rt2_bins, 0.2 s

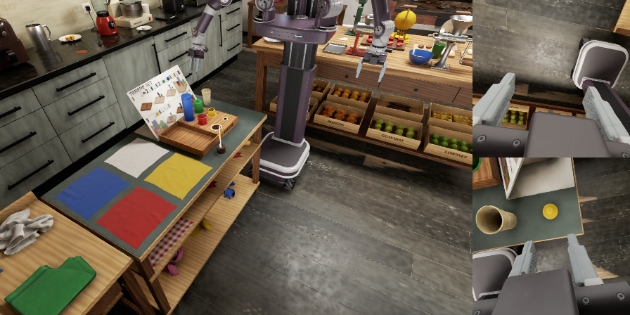R 313 -562 195, 38 0 -93, 0 -100 0, 43. L 260 485 337, 0 0 -100, 0 -100 0, 94. Base. Camera 1697 541 931, -65 -38 -66, -49 87 -2

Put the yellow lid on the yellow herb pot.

0 139 129 104 128 138 128 138 128 128 128 128 128 128 0 128 128 128
